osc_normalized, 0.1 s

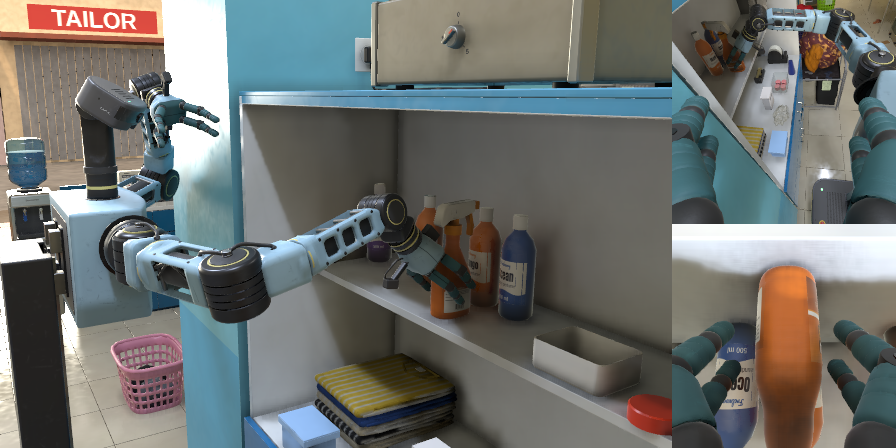R 595 -452 64, 71 1 -71, -1 100 0, 76, tips 19 -46 131, 19 47 131, -19 46 131, -19 -46 131. L 260 66 343, 17 -88 -44, -98 -12 -14, 112, tips 19 66 131, 19 -66 131, -19 -66 131, -19 66 131. Camera -166 -1337 426, 49 85 -21, 86 -50 0

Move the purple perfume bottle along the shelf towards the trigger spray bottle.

[-0.105, 0.004, 0.009, 0.000, 0.000, 0.000, -0.37, 0.000, 0.000, 0.000, 0.000, 0.000, 0.000, 0.000, 0.000, 0.000, 0.000, 0.000, 0.000, 0.000, 0.000, 0.000, 0.000, 0.000, 0.000, -1.00, 0.000, 0.000, 0.000, 0.000, 0.000, 0.000, 0.000, 0.000, 0.000, 0.000, 0.000, 0.000]
